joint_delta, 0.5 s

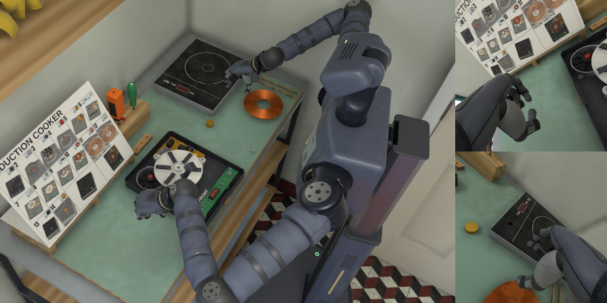R joints 56 95 -87 127 30 -45 75, 411 -416 931, 4 -1 -100, 98 -21 4, 59, tips 15 7 124, 24 81 125, 6 82 125, -10 40 66, -21 39 60. L joints 66 56 -82 118 39 -68 67, 519 203 951, 0 0 -100, -100 5 0, 6, tips 17 -31 106, 18 -63 108, 6 -43 74, -10 -40 66, -22 -39 59. Torso joints 756. Base. Camera 209 910 2253, 9 -61 -79, -96 -25 8

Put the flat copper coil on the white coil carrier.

R467570402492317605639492t500504500i500499501m500498499r499500500l501500500 L512673508545557559468501i500500500m499500500r500500500l500500500 B500500500
